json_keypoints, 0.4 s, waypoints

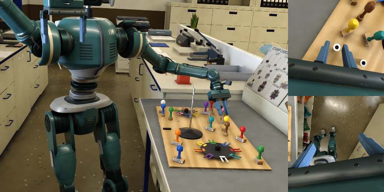R 388 -269 480, 0 0 -100, 0 -100 0, 110. L 363 599 70, 59 -16 -79, -27 -96 0, 32. Base. Camera 1334 -678 621, -75 58 -30, 60 80 5
{"right": {"points": [388.4, -269.2, 599.7, 388.4, -204.1, 479.7, 388.4, -334.1, 479.7]}, "left": {"points": [292.5, 618.3, 164.9, 356.6, 574.3, 69.9, 370.2, 624.1, 70.1]}, "base": [0.0, 0.0, 0.000]}

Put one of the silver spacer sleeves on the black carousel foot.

{"left": {"points": [292.6, 618.3, 164.9, 360.9, 589.6, 70.0, 366.2, 608.9, 70.1]}, "base": [-0.1, 0.0, 0.000]}
